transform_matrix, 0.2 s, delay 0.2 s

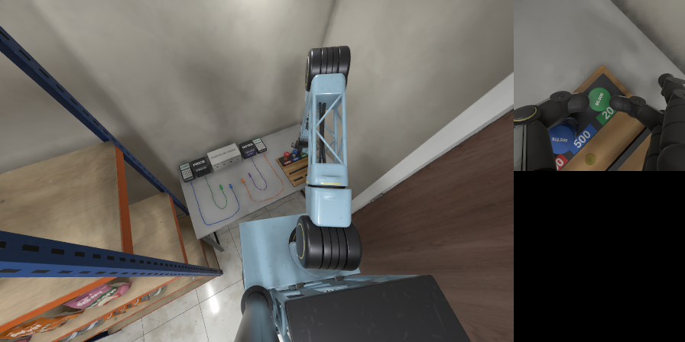R 727 -245 862, 42 -26 -87, -48 -87 3, 27, tips 0 -26 157, 30 95 176, 0 24 159, -30 108 171. Base. Camera 6 194 1828, 52 -8 -85, -14 -99 0
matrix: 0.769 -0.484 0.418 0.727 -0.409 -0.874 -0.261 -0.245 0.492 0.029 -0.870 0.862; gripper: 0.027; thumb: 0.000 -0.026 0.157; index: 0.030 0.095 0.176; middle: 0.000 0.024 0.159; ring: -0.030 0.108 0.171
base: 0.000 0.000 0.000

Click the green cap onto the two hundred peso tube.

matrix: 0.772 -0.485 0.412 0.726 -0.410 -0.874 -0.260 -0.244 0.486 0.032 -0.874 0.867; gripper: 0.028; thumb: 0.000 -0.027 0.157; index: 0.030 0.096 0.176; middle: 0.000 0.025 0.159; ring: -0.030 0.103 0.173
